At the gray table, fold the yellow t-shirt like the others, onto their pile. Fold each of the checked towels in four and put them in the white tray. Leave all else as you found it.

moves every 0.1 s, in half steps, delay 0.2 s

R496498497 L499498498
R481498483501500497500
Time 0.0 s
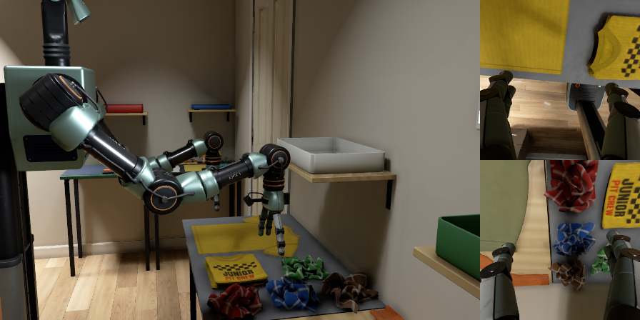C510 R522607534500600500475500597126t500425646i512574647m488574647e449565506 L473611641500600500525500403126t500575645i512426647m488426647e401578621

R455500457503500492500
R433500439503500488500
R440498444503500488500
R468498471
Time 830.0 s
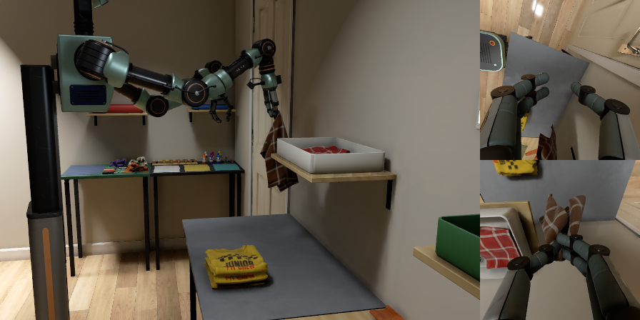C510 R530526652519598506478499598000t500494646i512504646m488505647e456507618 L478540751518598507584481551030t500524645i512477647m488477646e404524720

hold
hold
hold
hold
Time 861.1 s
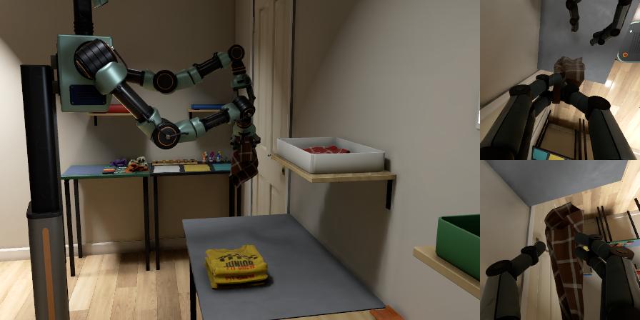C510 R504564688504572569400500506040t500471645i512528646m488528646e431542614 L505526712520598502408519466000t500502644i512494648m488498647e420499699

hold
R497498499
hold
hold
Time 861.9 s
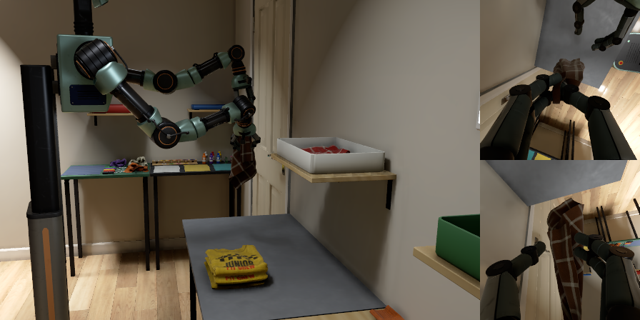C510 R504564689504572569400500505040t500471645i512528646m488528646e432541615 L505526712520598502412519457000t500502644i512495647m488498647e420499700

hold
hold
R498496501500502500500 L496498500497488499500
R497496504 L496498500495476498500
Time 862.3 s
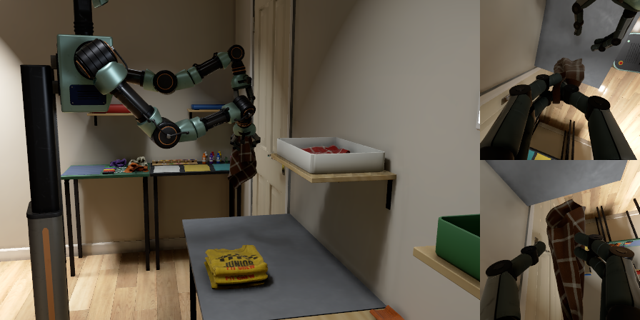C510 R504564689504572569400500505040t500471645i512528646m488528646e432541615 L504526712520598502412519457000t500502644i512495647m488498647e420499699

R495496504 L496498500495470498500
R495496504 L496498500495468498500
R495494504 L496498497493468499500
R496494506 L496498497493470499500
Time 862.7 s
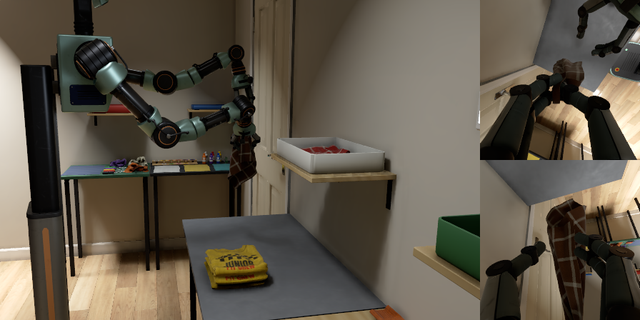C510 R504564690504572569400500506040t500471645i512528646m488528646e432541615 L504526712520598502418518445000t500502644i512495647m488498646e419499699

R496496506502500499500 L496498500495472498500
R496496506 L496498500496472500500
R494496505 L496498500496472500500
R495494504 L497496499495474498500
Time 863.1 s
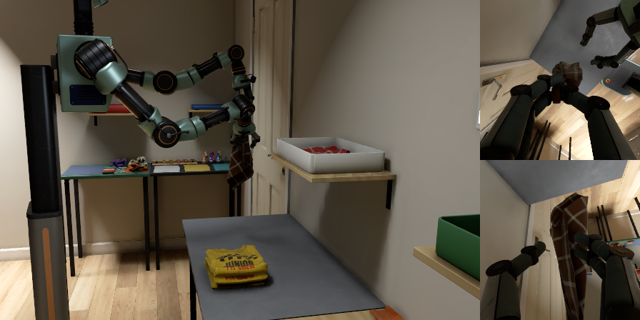C510 R504563691504572569400500506040t500471645i512528646m488528646e431541616 L505526712520598502432516428000t500501644i512496647m488498646e419500699

R495496504 L496498500495476498500
R495496504 L496498500496478500500
R495496504 L495498498496478500500
L496498497496480500500
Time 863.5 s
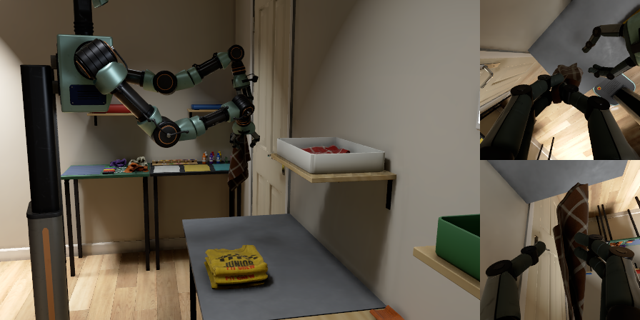C510 R503563692505572569400500506040t500471645i512528646m488528646e431541617 L505526712520598502447513416000t500501644i512497646m488498646e419500699

L496498497497488499500
hold
hold
hold
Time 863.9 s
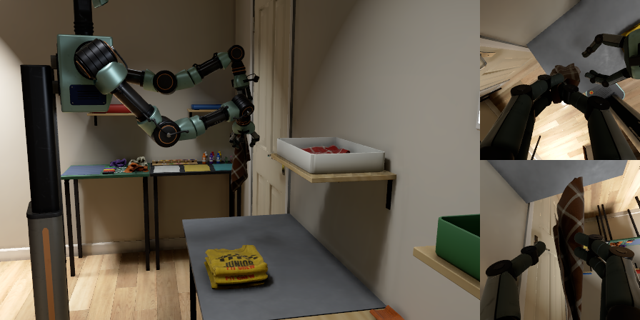C510 R503562693505572569400500506040t500471645i512528646m488528646e431540617 L505526711520598502459510409000t500501644i512497646m488498646e419499699

L496498500
hold
hold
hold
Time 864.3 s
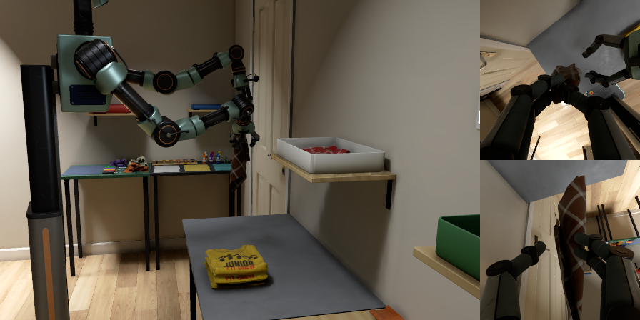C510 R503562693504572569400500506040t500471645i512528646m488528646e431540617 L505526711520598502459510409000t500501644i512497646m488498646e419499699

hold
hold
hold
hold
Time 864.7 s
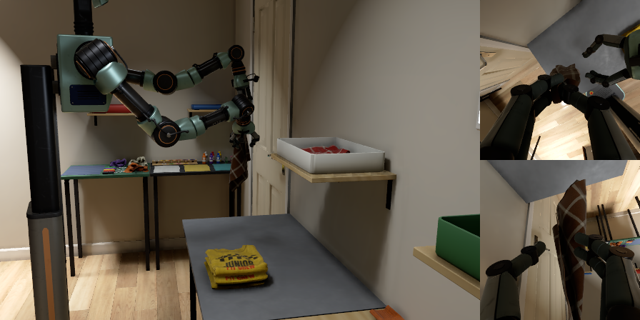C510 R503562693504572569400500506040t500471645i512528646m488528646e431540617 L505526711520598502459510409000t500501644i512497646m488498646e419499699

hold
hold
hold
hold
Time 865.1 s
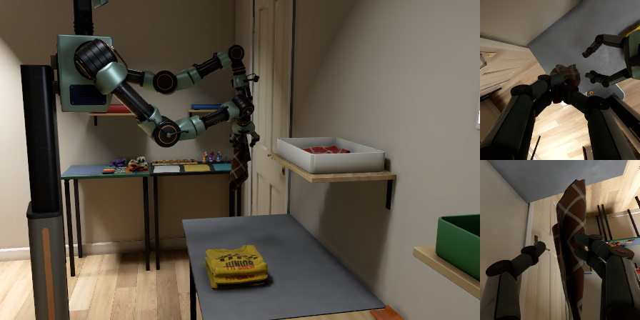C510 R503562693504572569400500506040t500471645i512528646m488528646e431540617 L505526711520598502459510409000t500501644i512497646m488498646e419499699

hold
hold
hold
hold
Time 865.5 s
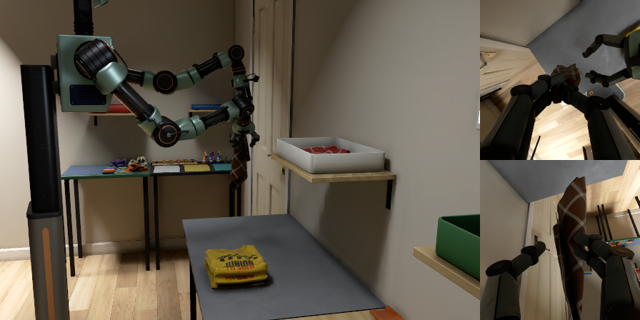C510 R503562693505572569400500506040t500471645i512528646m488528646e431540617 L505526711520598502459510409000t500501644i512497646m488498646e419499699

hold
hold
hold
hold
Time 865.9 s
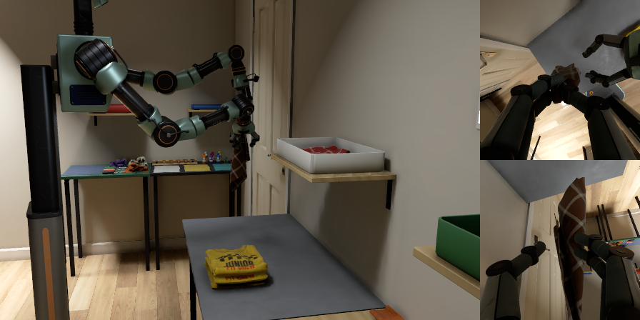C510 R503562693504572569400500506040t500471645i512528646m488528646e431540617 L505526711520598502459510409000t500501644i512497646m488498646e419499699

R498498501
R503508507t500504500i500496500m500495500
R509518514
R510522517t500504500i500496500
R509524520t500504500i500496500m500496500
R508522521i500498500m500498500
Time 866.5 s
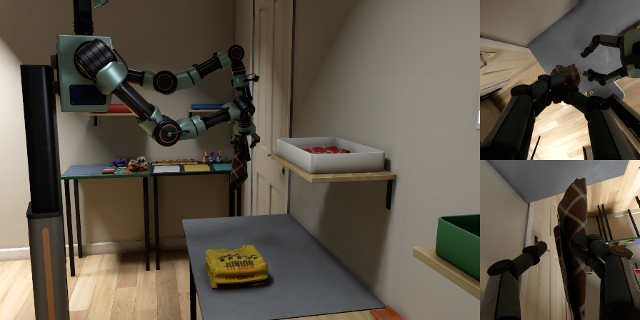C510 R504564694504572569400500506035t500474645i512526646m488525646e432539618 L505526711520598502459511409000t500501644i512497646m488498646e419499699

R505522520t500510497i500492498m500492498
R503522521t500502500i500498500m500498500
R502522523t500508497i500493498m500493498
R500520524t500496502i500502501m500503501
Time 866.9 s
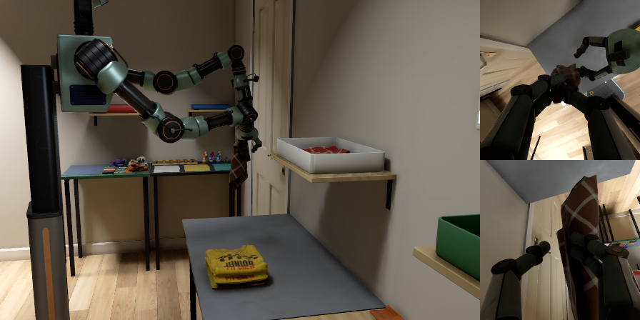C510 R507570698504572569400500506025t500479645i512521646m488520646e434537619 L505526712520598502459510409000t500501644i512497646m488498646e419499699

R499520525m500503501
R497518526t500495502
R496516524
R495508513
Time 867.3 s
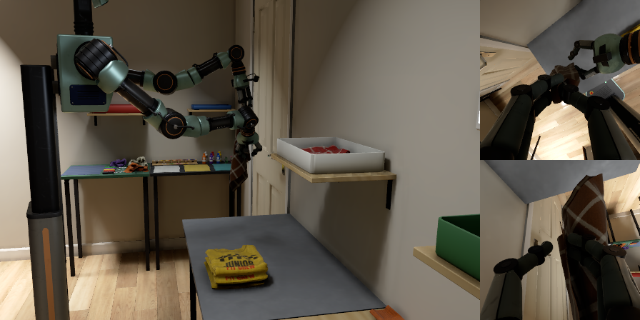C510 R508575704504572569400500506022t500480645i512519646m488519646e436533622 L505526711520598502459510409000t500501644i512497646m488498646e419499699

R495502504
hold
hold
hold
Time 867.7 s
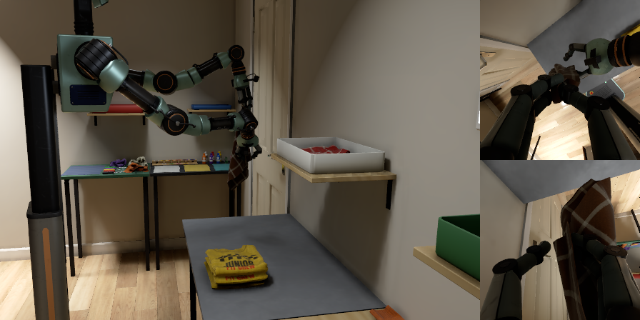C510 R508577707504572569400500506025t500478645i512521646m488521646e437531624 L505526712520598502459510409000t500501644i512497646m488498646e419499699

hold
hold
hold
hold
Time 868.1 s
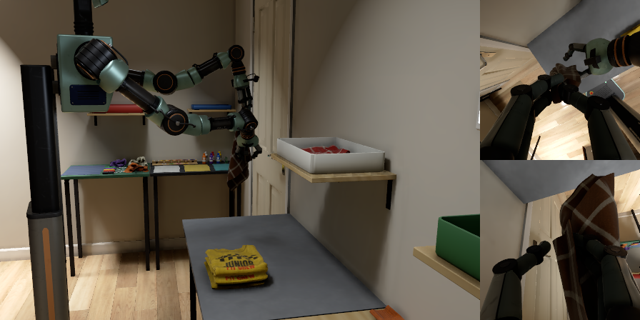C510 R508577707504572569400500506025t500478645i512521646m488521646e437531624 L505526711520598502459510409000t500501644i512497646m488498646e419499699

hold
hold
hold
hold
hold
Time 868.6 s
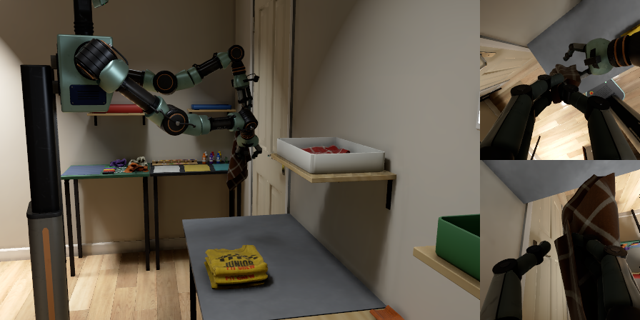C510 R508577707504572569400500506025t500478645i512521646m488521646e437531624 L505526711520598502459510409000t500501644i512497646m488498646e419499699

hold
hold
hold
R495498498t500503500i500498500m500498500
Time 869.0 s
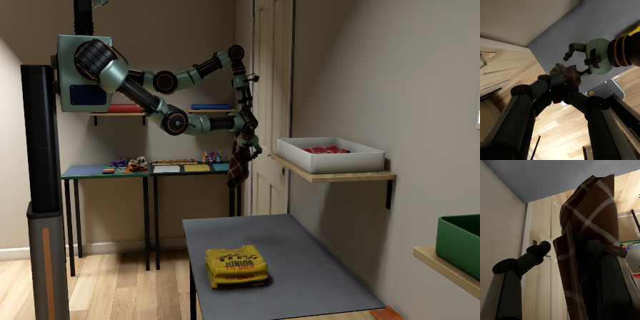C510 R508577707504572569400500506025t500478645i512521646m488521646e437531624 L505526712520598502459510409000t500501644i512497646m488498646e419499699

Rt500505500i500496500m500496500
R493498499t500505500m500496500
R493496499t500505500i500496500m500495500
R493496499t500505500i500496500m500495500
R493496499t500505500i500496500m500495500
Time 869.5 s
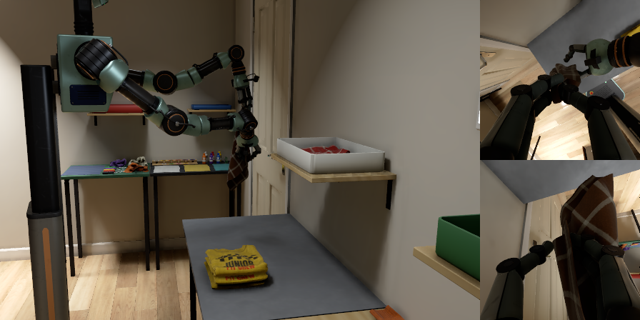C510 R507577707504572569400500506017t500483645i512517646m488517646e437531624 L505526711520598502459510409000t500501644i512497646m488498646e419499699

R493498499t500505500i500496500m500495500
R493498499t500505500i500496500m500495500
Rt500505500i500496500m500495500
Rt500505500i500496500m500495500
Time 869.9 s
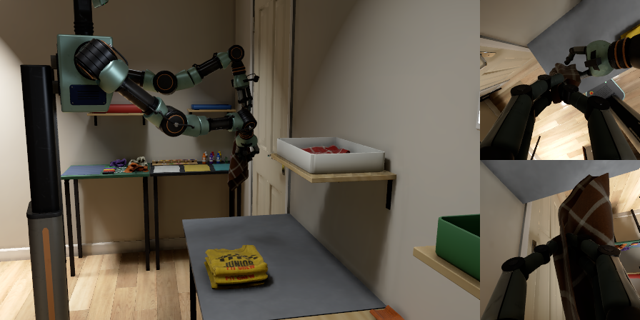C510 R506577707504572569400500506006t500489646i512513646m488511647e436532624 L505526711520598502459510409000t500501644i512497646m488498646e419499699

Rt500505500i500496500m500495500
Rt500505500i500496500m500495500
Rt500505500i500495500m500494500
Ri500495500m500493499
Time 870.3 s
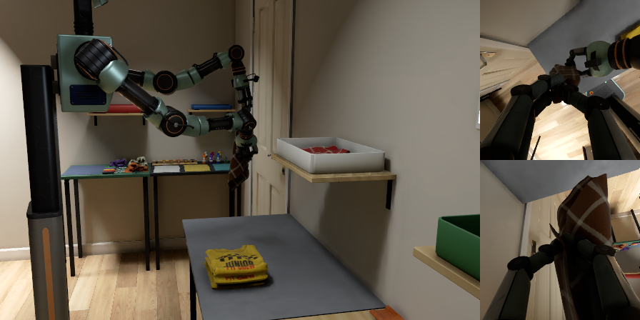C510 R506577707504572569400500506000t500494646i512509647m488507647e436532624 L505526711520598502459510409000t500501644i512497646m488498646e419499699

Rt500502499i500494500
Ri500493499m500495498
Rt500510496i500494497m500492497
Rt500520490i500487493m500485492
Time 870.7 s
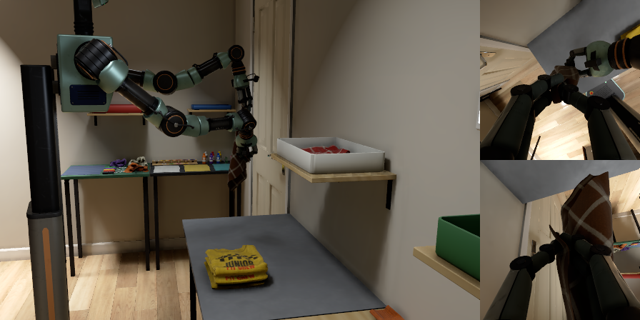C510 R506577707504572569400500506000t500493647i512506648m488505648e436532624 L505526711520598502459510409000t500501644i512497646m488498646e419499699

Rt500528484i500481489m500478488
Rt500528482i500479488m500477487
hold
Rt500526483
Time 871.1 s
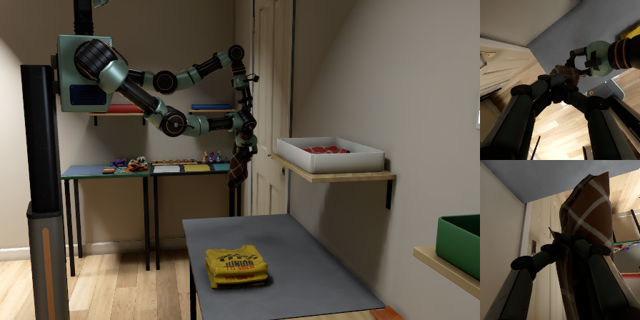C510 R506577707504572569400500506000t500497646i512505647m488504648e436532624 L505526711520598502459510409000t500501644i512497646m488498646e419499699

R499494494499498498500 L494498501498494501500
R502490490496498497500 L494498505498488501500
R505484487495498498500 L494500507496484500500
R505482487495498498500 L495500509496482500500
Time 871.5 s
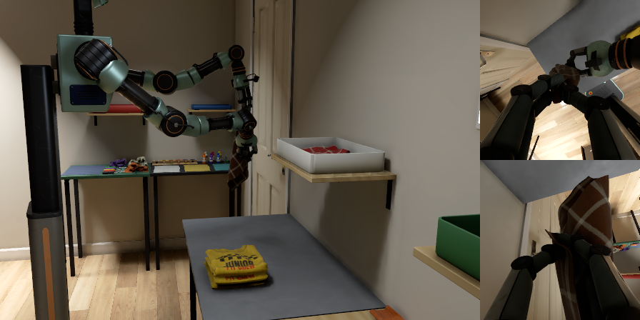C510 R507577707504572569400501506000t500497646i512505647m488504647e436532624 L505526712520598502461510408000t500501644i512497646m488498646e419499699

R504482485494498496500 L494500510496480500500
R504484485492498497500 L494498510496478500500
R506482484492498497500 L494500510495478498500
R508480483494498496500 L494500510495478498500
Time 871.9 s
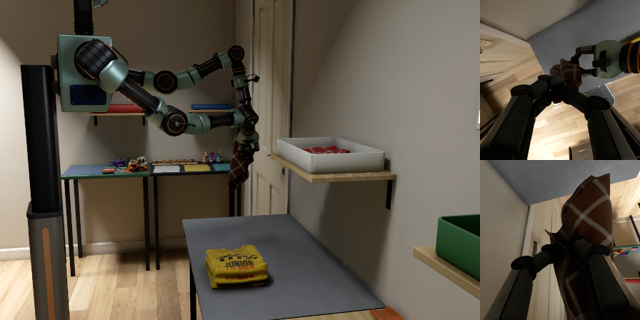C510 R508574704505575566400503504000t500497646i512505647m488504647e437532623 L504527714520598502474507404000t500501644i512497646m488498646e419499701

R508480481493498494500 L494500510496476500500
R507480481491498495500 L495500509494476501500
R508478483491498495500 L496500511494476501500
R508478483491498495500 L494500512493474499500
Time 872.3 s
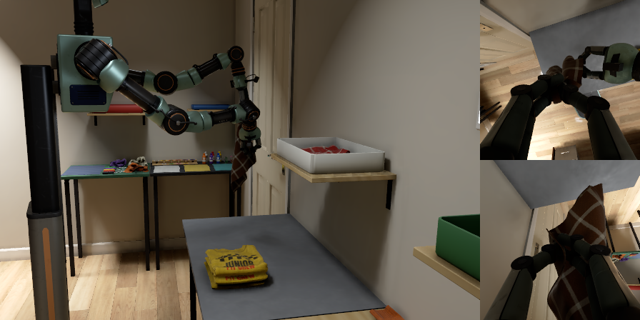C510 R510571700506578562400506503000t500498646i512505647m488504647e438531623 L504527716520598501490503401000t500501644i512497646m488498646e419500702

R508480483492496497500 L494500512493474499500
R508478481489496496500 L493502512493472499500i500519490
R508476481489498496500 L494500512494472501500
R508476483491498495500 L494502510494472501500
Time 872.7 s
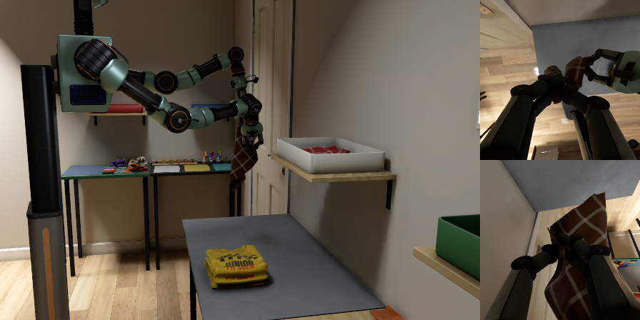C510 R513567697507582557400508500000t500498646i512505646m488504647e439529623 L504528719520598500508498400000t500501644i512497646m488498646e419499704

R508476483491496495500 L495500509494472501500
R508476483489496496500 L494502510493470499500
R508476483489496496500 L496502511493470499500
R507476486489498496500i500481490 L495504509494470501500
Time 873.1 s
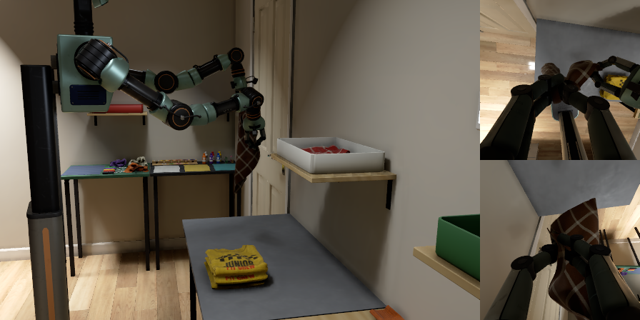C510 R515563693508586551401512497000t500498646i512504646m488504647e441526623 L504528721519598499528494404000t500501644i512498646m488498646e419499706

R507474486489498496500 L495502509494470501500
R506474488489496496500 L495502509494470501500
R507476488489496496500 L495504509491470500500
R506476488489496496500 L496502506493470499500
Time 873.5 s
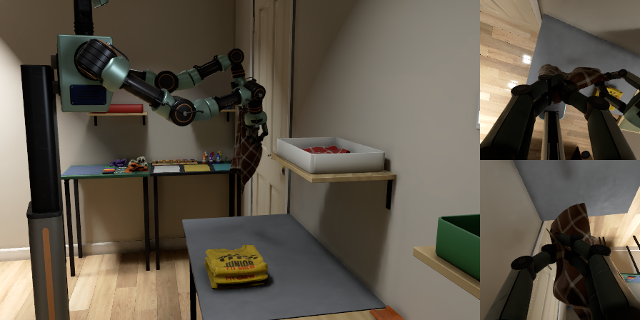C510 R517558690510589545401513494000t500498646i512504646m488504647e443523624 L504529723519598499549489413000t500501644i512498646m488498646e419499707

R506476488489496496500 L496504506494470501500
R504476489491496495500 L495504504494470501500
R504478489489496496500 L495502504492470502500
R503476492489496496500 L497504504492470502500
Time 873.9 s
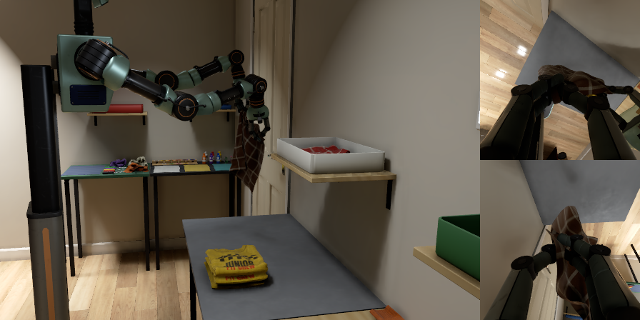C510 R519554688511592538402516490000t500498645i512504646m488504647e446519625 L504531725519598498566485426000t500501644i512498646m488498646e418499708

R504476494489498496500 L497502504494472501500
R504476494491498495500t500525484 L497504504494472501500
R504478494489496496500 L497504504494472501500
R502478495489496496500 L496504502494472501500
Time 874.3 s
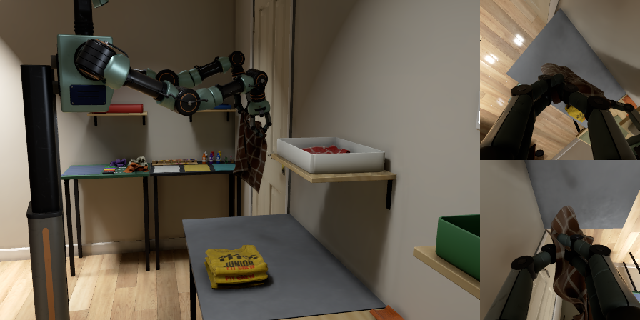C510 R521549687512594532402517487000t500498645i512504646m488504647e447514627 L504532726519598497580483443000t500501644i512498646m488498646e418497710

R500478496490496498500 L496504500494474501500
R500478496492496497500 L498504501494474501500
R502478495492496497500 L498502501494474501500
R500480496492498497500 L497504499494474501500
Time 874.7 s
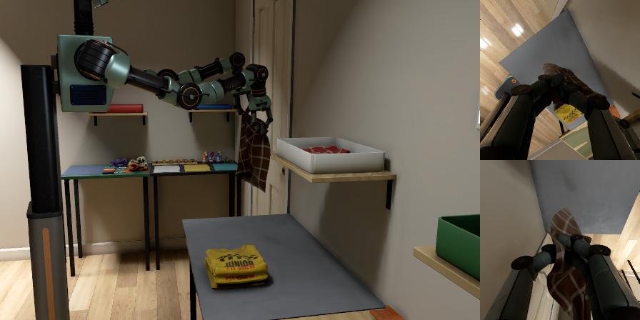C510 R522545686513596525403518483000t500498645i512504646m488503647e448509628 L505533727519598496590481460000t500501644i512498646m488498646e418497710

R500480496492498497500 L496504500494474501500
R498480496492498497500 L496504500494476501500
R499482498492496497500 L496502502496478500500
R499482498492496497500 L496504500496478500500
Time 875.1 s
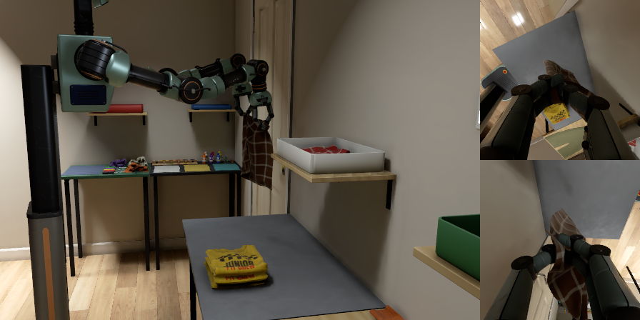C510 R523542685515597520404519480000t500498645i512504646m488504647e449505630 L505534727519598495596480479000t500501644i512498646m488498646e418496711

R500482496492498497500 L497502499496480500500
R498484496493498499500 L497504499496482502500
R498484496493498499500 L497502499496482502500
R498486496495498498500 L495502498496482500500
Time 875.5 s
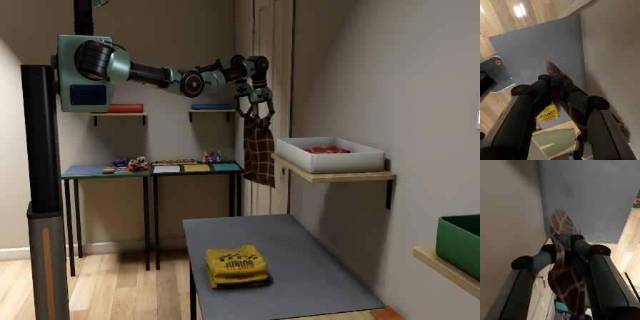C510 R524538685516598515405519477000t500498645i512504646m488504648e450499631 L506535728519598494598480494000t500501644i512498646m488498646e418496711

R496490495496498497500 L495500498496488500500
R494494496 L494500496498494501500
L494496496
hold
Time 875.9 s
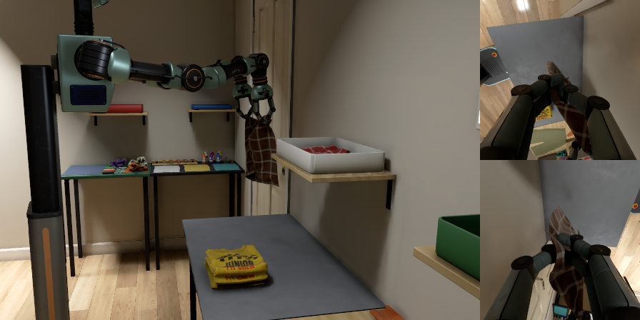C510 R524536685517598512405519475000t500498645i512504646m488504648e451494632 L506536728519598493598481504000t500501644i512498646m488498646e418494712

hold
hold
hold
R492498493 L492498497
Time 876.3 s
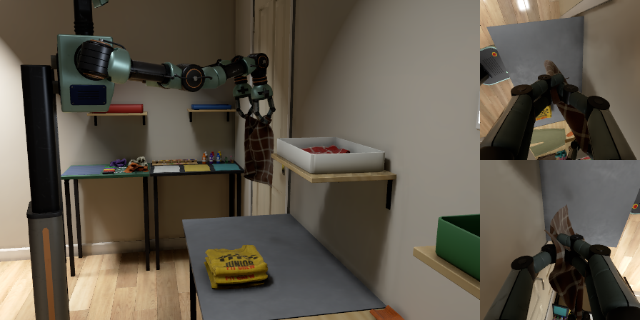C510 R525536685517598512405519475000t500498645i512504646m488504648e451494632 L506536728519598494598481504000t500501644i512498646m488498646e419494712

L491498495
hold
R494498496
hold
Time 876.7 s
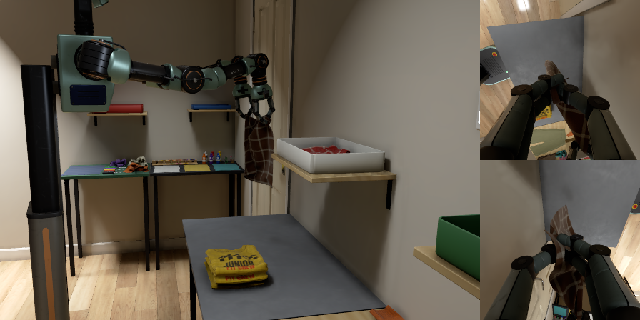C510 R524536685517598512405519475000t500498645i512504646m488504648e450496632 L506536727519598494598481504000t500501644i512498646m488498646e418494711

hold
hold
hold
hold
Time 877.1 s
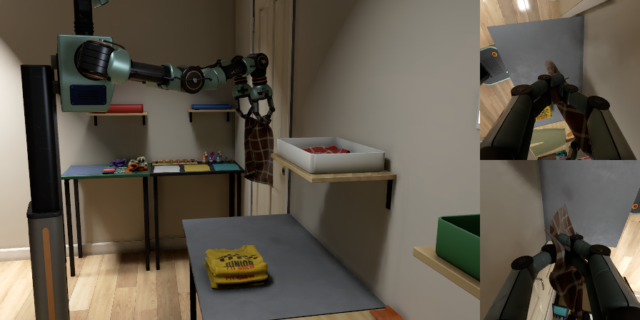C510 R524536685517598512405519475000t500498645i512504646m488504648e450496632 L506536727519598494598481504000t500501644i512498646m488498646e418495711

hold
hold
hold
hold
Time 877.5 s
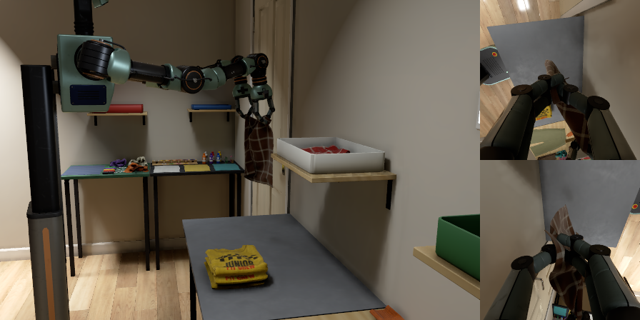C510 R524536685517598512405519475000t500498645i512504646m488504648e450496632 L506536727519598494598481504000t500501644i512498646m488498646e418495711

hold
hold
hold
hold
hold
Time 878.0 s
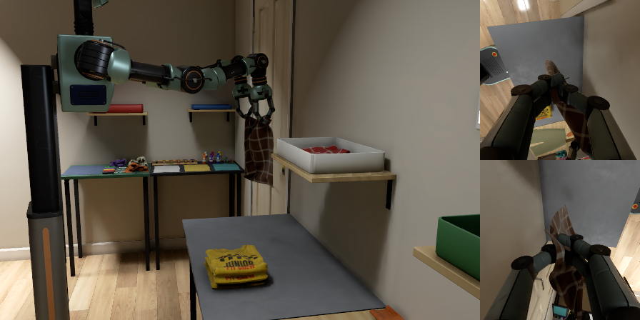C510 R524536685517598512405519475000t500498645i512504646m488504648e450496632 L506536727519598494598481504000t500501644i512498646m488498646e418495711

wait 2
L495498498502508499500
R496498497 L495498498504516498500
L495496498505522497500
R496496497 L495496498507524497500
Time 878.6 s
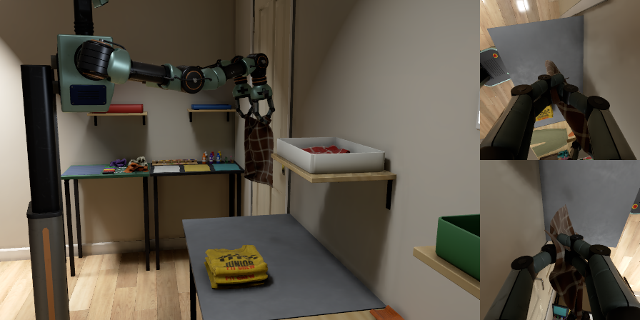C510 R524536685517598512405519475000t500498645i512504646m488504648e450496632 L506536727519598494598481500000t500501644i512498646m488498646e418494711

L496498497507526497500
R496496497 L496498497508528498500
L495496498508528498500
R496496497501500497500 L495496498510530498500
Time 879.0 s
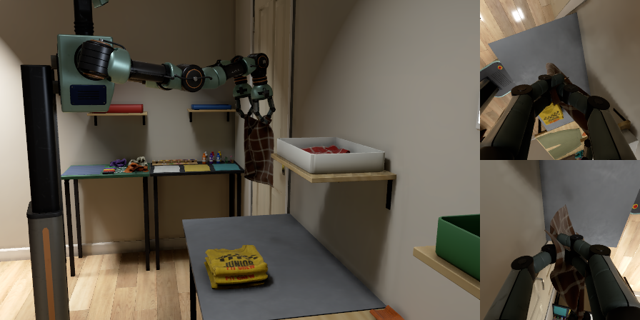C510 R525536685517598512405519475000t500498645i512504646m488504648e451494632 L506536728520598495596480482000t500501644i512498646m488498647e418495711

L495498498510532498500
R495498498 L497498499510534498500
L497498499510534498500
R497498499 L496498497510534498500
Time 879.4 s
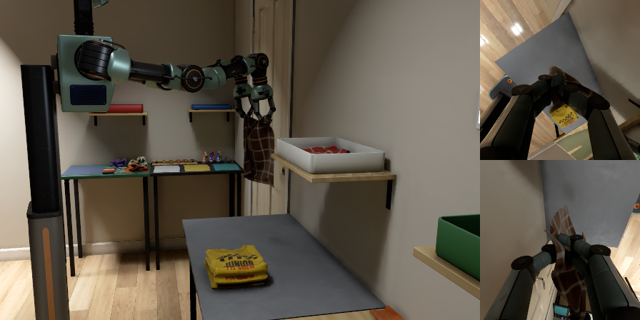C510 R525536685518598512405520475000t500498645i512504646m488504648e451495632 L507536728520598497590480460000t500501644i512498646m488497647e419495710

L496496497510534498500
R496496497501500497500 L496496497510534498500
R496496497 L496498497511536499500
L496498497511536499500
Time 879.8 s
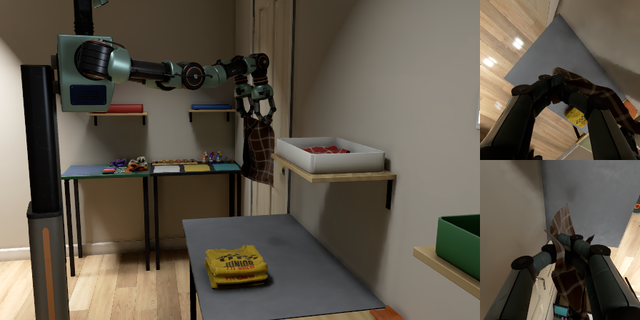C510 R526536686518598512405521475000t500498645i512504646m488504648e451493632 L507536728521598499577483438000t500501644i512498646m488497647e419496710

R496498497 L497496499511536499500
R496498497499502498500 L497496499511536499500
L497498499511536499500
R495496498501500497500 L496498497511536499500
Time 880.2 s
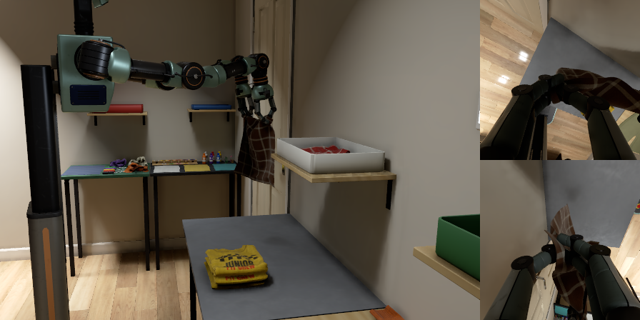C510 R526536686519597512406521475000t500498645i512504646m488504648e451493632 L508536728522598501558488420000t500501644i512498646m488497647e419495710

L495498498511534499500
R495498498 L496496497511532499500
R496498497 L497496499510530498500
L497496499511532499500
